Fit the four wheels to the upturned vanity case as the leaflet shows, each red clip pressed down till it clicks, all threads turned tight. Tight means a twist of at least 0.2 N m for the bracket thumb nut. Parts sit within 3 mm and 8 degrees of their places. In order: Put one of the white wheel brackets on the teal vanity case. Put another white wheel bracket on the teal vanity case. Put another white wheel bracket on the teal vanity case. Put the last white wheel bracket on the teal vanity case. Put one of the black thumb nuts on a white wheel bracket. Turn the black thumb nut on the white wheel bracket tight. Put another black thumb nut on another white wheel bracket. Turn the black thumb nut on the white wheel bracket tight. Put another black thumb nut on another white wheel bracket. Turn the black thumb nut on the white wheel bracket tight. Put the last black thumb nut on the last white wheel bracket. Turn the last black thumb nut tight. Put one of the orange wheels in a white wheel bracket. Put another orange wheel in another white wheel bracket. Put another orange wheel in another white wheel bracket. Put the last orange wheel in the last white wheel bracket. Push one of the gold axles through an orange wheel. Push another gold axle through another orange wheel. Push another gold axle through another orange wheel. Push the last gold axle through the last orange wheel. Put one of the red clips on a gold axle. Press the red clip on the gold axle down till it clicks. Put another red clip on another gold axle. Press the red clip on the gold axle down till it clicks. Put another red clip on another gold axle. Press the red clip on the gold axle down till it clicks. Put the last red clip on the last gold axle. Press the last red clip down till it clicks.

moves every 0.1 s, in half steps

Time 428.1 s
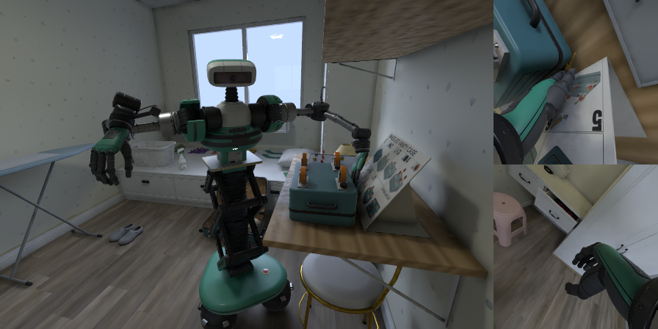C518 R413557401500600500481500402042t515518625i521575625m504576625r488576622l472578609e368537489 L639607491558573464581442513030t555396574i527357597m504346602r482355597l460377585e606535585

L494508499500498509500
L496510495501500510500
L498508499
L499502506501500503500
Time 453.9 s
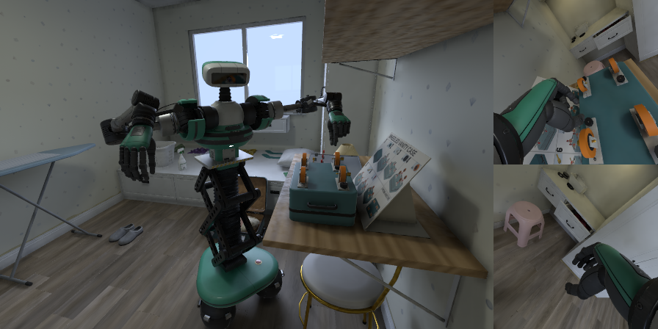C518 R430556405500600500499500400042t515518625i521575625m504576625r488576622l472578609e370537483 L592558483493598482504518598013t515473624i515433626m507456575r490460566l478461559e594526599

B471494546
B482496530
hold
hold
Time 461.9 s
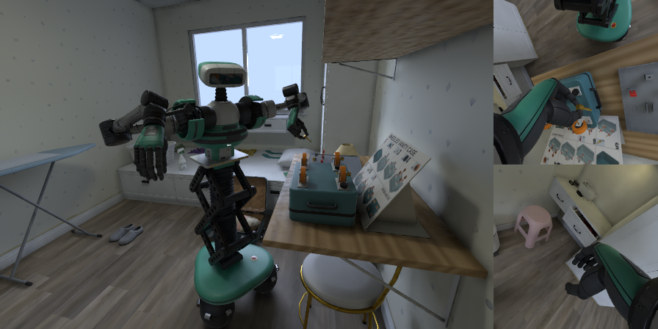C518 R439557407500600500508500400042t515518625i521575625m504576625r488576622l472578609e371537479 L570557522572567481569432524000t516462624i515439625m507455563r490457556l478458551e585522609

L449506418507518470500
L449508418507518470500
L449512418508520468500e478472374
L449516418510520469500e466472379
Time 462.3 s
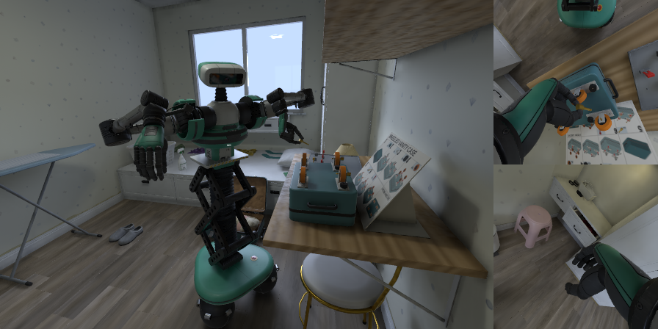C518 R439557407500600500508500400042t515518625i521575625m504576625r488576622l472578609e371537479 L560558504583550475553416510000t516462624i515439625m507455563r490457556l478458551e584516580

L451520419510518469500
L451522419508520468500
L452526421508520468500
L454530422510520469500
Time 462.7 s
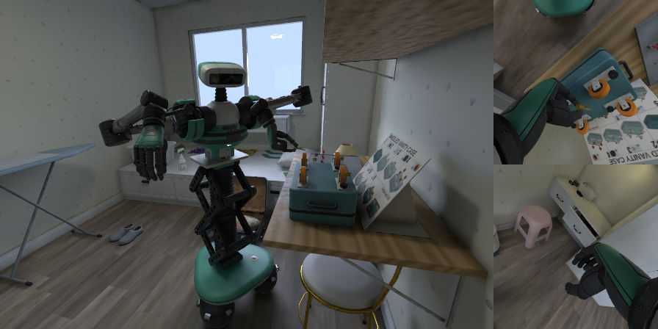C518 R439557407500600500508500400042t515518625i521575625m504576625r488576622l472578609e371537479 L551561488589533467534406499000t516462624i515439625m507455563r490457556l478458551e573513556

L454534422510518469500
L454536422510518469500
L454538422509520471500
L455544423509518475500
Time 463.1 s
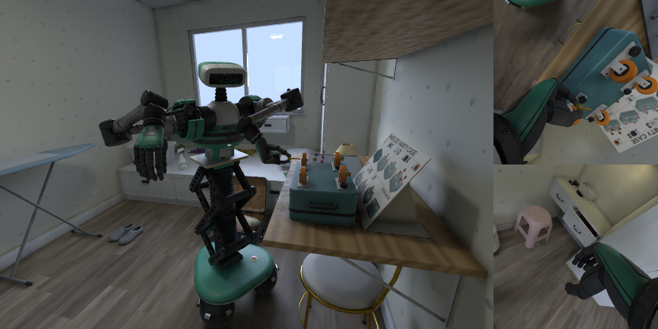C518 R439557407500600500508500400042t515518625i521575625m504576625r488576622l472578609e371537479 L541568470590514458510401489000t516462624i515439625m507455563r490457556l478458551e556516537

L459546425507514479500e433560447
L470544443505510487500e454572463
L482540463e472558480
L492524482501502498500e488534493
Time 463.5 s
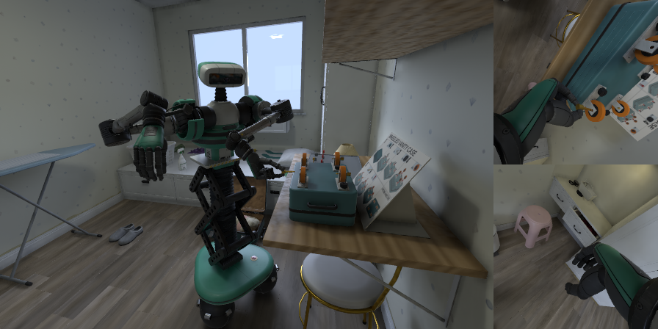C518 R439557407500600500508500400042t515518625i521575625m504576625r488576622l472578609e371537479 L533578455587504450495401484000t515462624i515439625m507455563r490457556l478458551e544528528

hold
hold
L502500501
hold
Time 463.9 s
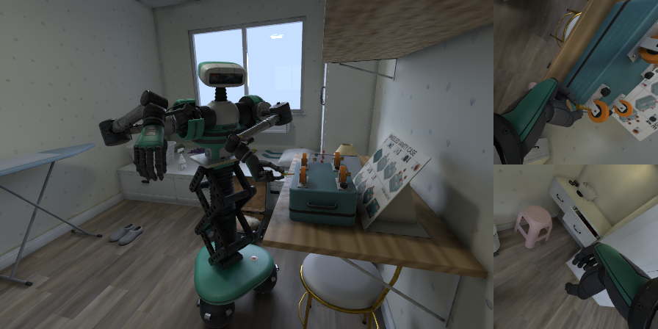C518 R439557407500600500508500400042t515518625i521575625m504576625r488576622l472578609e371536479 L532578454587503450495401484000t516462624i515439625m507455563r490457556l478458551e544530528

hold
hold
Lt500488496i502514495
hold
hold
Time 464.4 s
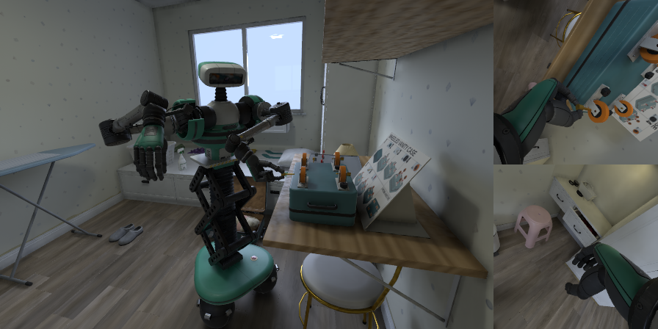C518 R439557407500600500508500400042t515518625i521575625m504576625r488576622l472578609e371536479 L532578454587503450495401484000t515462624i516440625m507455563r490457556l478458551e544530528

L503498499501500503500
L506496497502498505500
L507494495502496508500e506514501
L509492496502496508500e508516502
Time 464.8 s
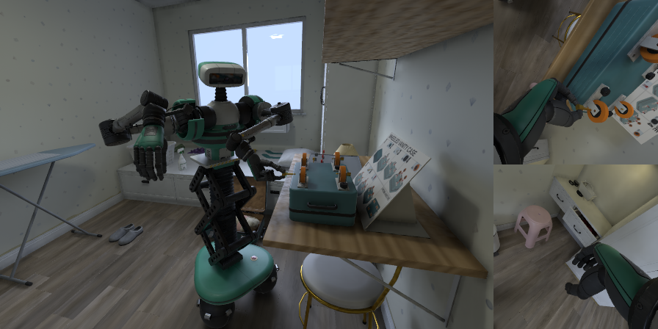C518 R439557407500600500508500400042t515518625i521575625m504576625r488576622l472578609e371537479 L533578453587507451499401483000t515462624i516440625m507455563r490457556l478458551e545531528

L509492496502496508500e509510505
L509492496e505510503
L510498499e507514504
L510500499e507514504
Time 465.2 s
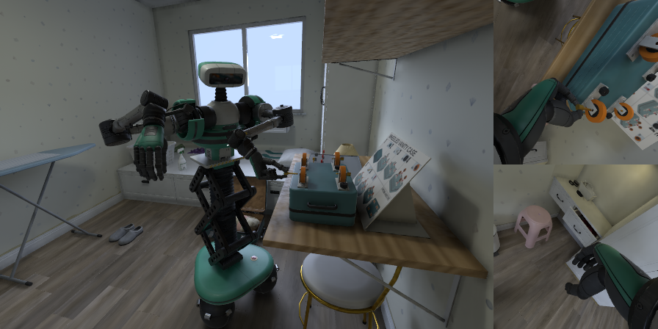C518 R439557407500600500508500400042t515518625i521575625m504576625r488576622l472578609e371537479 L535577453588511453503402482000t515462624i516440625m507455563r490457556l478458551e546534529

L508500498e504514502
L506502497e502516501
L504502497e500514500
L503502499e500514500
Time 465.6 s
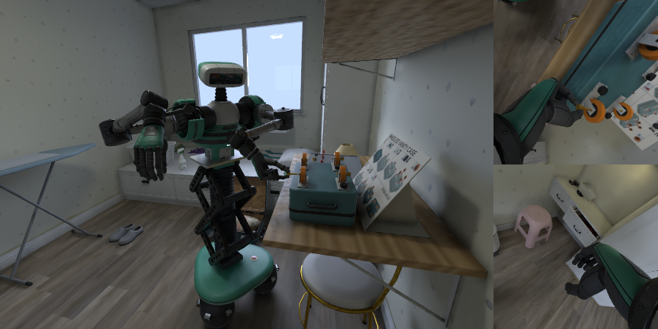C518 R439557407500600500508500400042t515518625i521575625m504576625r488576622l472578609e371537479 L537577452588511453503402482000t515462624i516440625m507455563r490457556l478458551e547537529

L503500499e502512501
Le502508501
L502498501
hold
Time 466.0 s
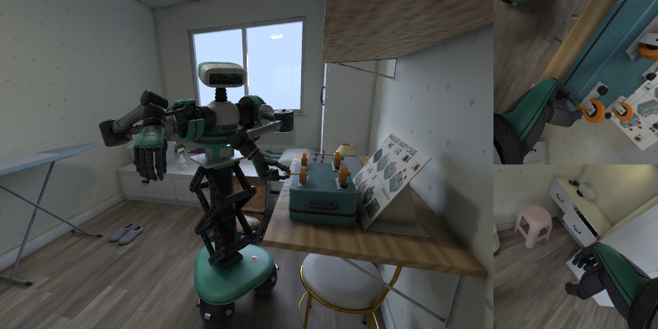C518 R439557407500600500508500400042t515518625i521575625m504576625r488576622l472578609e371537479 L537577452588511453503402482000t515462624i516440625m507455563r490457556l478458551e547539530

hold
hold
L503500499
L507500499
L510498499
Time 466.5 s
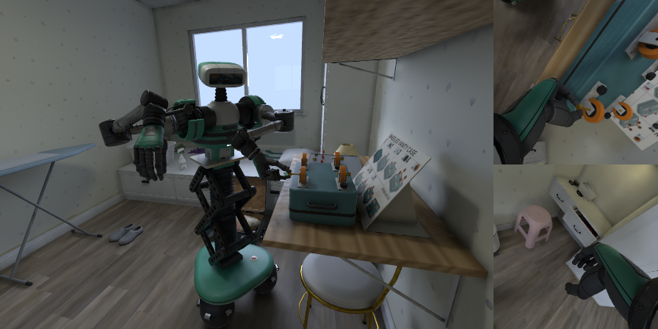C518 R439557407500600500508500400042t515518625i521575625m504576625r488576622l472578609e371537479 L538577452587511453503402482000t515462624i516440625m507455563r490457556l478458551e548539530

L511498497
L511498497t502488495
L513500498
L513500498
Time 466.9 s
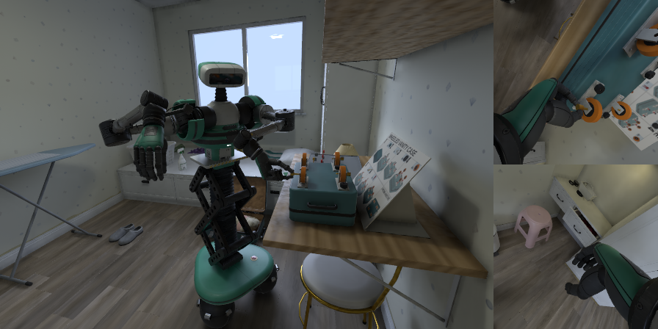C518 R439557407500600500508500400042t515518625i521575625m504576625r488576622l472578609e371537479 L541577451588511453502402482000t515462624i516440625m507455563r490457556l478458551e549538530

L511500497
L511498497
L510498499
L510498499
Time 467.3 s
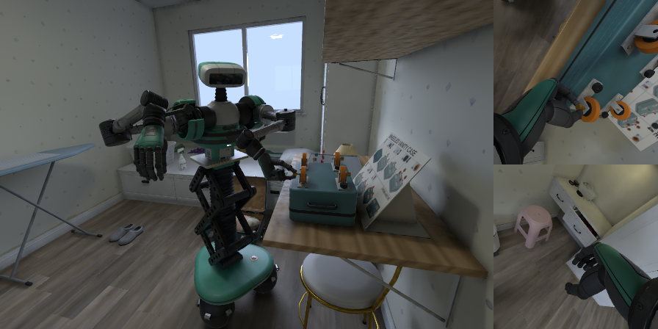C518 R439557407500600500508500400042t515518625i521575625m504576625r488576622l472578609e371537479 L543577450587511453503402482000t515462624i516440625m507455563r490457556l478458551e549538531

L511500497
L513500498
L513498498
L508498498
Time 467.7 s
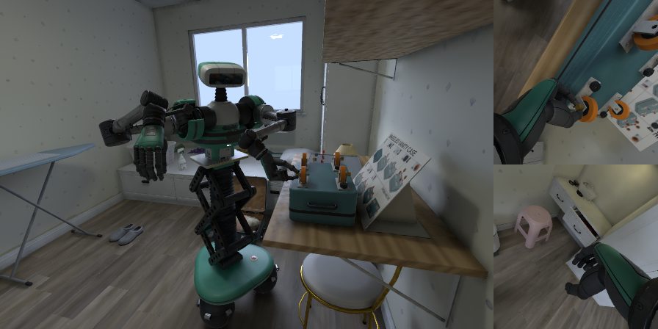C518 R439557407500600500508500400042t515518625i521575625m504576625r488576622l472578609e371537479 L545577449587511453503402482000t515462624i516440625m507455563r490457556l478458551e550538531

hold
L499500502
hold
hold
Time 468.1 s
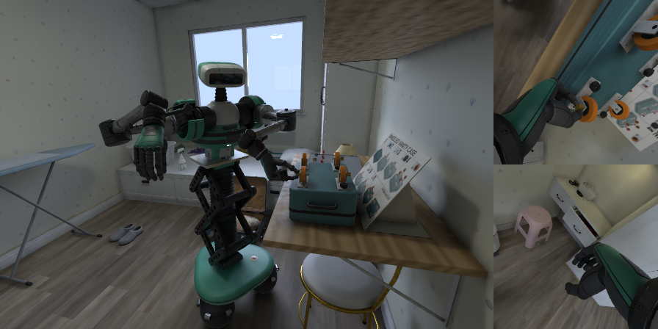C518 R439557407500600500508500400042t515518625i521575625m504576625r488576622l472578609e371537479 L545577450587511453502402482000t515462624i516440625m507455563r490457556l478458551e550538531

hold
hold
hold
hold
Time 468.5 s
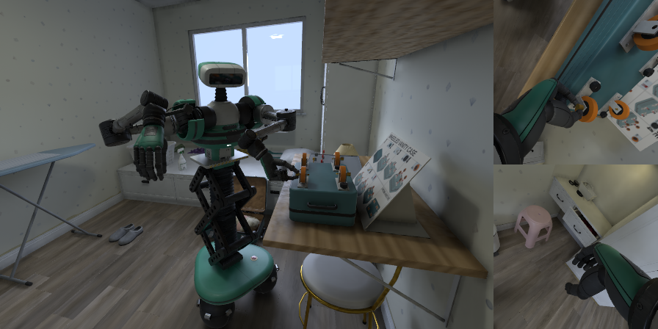C518 R439557407500600500508500400042t515518625i521575625m504576625r488576622l472578609e371537479 L545577450587511453502402482000t515462624i516440625m507455563r490457556l478458551e550538531

Lt500493498i501507497
Lt500499500i500501500
Lt500501500i500499500
Lt500501500i500499500
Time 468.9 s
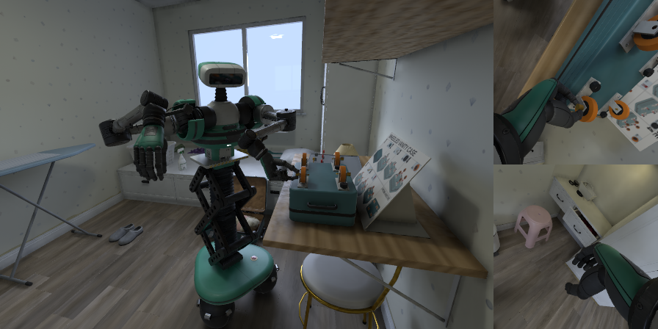C518 R439557407500600500508500400042t515518625i521575625m504576625r488576622l472578609e371537479 L545577450587511453502402482002t515464624i515438625m507455563r490457556l478458551e550538531

Lt500502500i500498500
Lt501503500i500498500
Lt500507500i499495500m500500502r500502502l500501501
Li500496500m500501507r500501504l501502505
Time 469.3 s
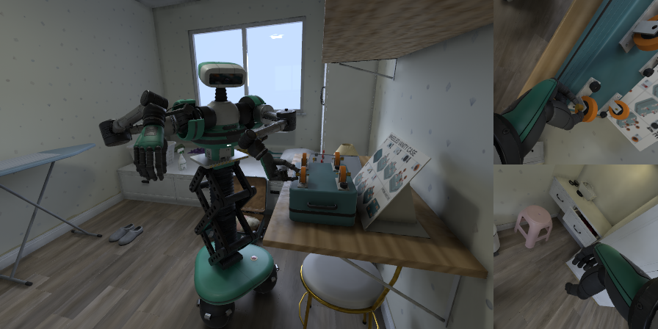C518 R439557407500600500508500400042t515518625i521575625m504576625r488576622l472578609e371537479 L545577450588511453502402482009t515469624i515434625m507455564r490459557l478459552e550538531

Lt500505500i500499500m500501505r500501503l500501503
Lm499501507r500501506l501501505
L495490502m499500505
L483474507m500500505r500501505l501501504
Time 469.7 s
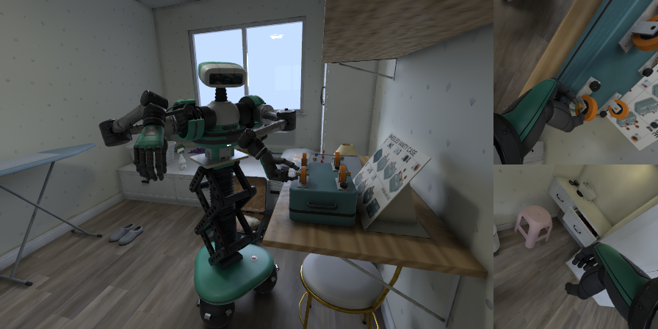C518 R439557407500600500508500400042t515518625i521575625m504576625r488576622l472578609e371537479 L544576450587511453503402482012t515472624i515433625m506456572r490460564l479460558e550538531

L478456506m500500502r500500502
L486440504m500500502r500500502
L497430501
L500424500
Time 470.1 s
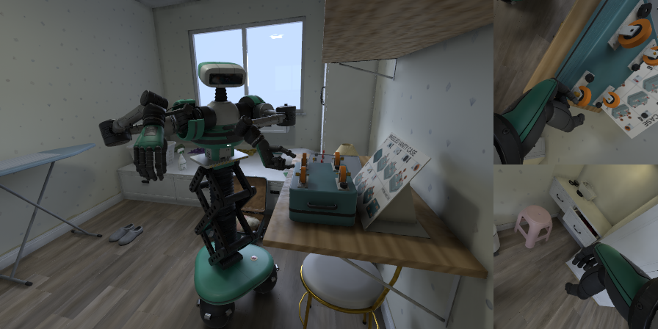C518 R439557407500600500508500400042t515518625i521575625m504576625r488576622l472578609e371537479 L541563451587511453503402482012t515472624i515433625m506457574r490460566l479461559e550533531

L502430501e499458502
L500448500e496460500
L500468500e496470500
L500486500e497482501
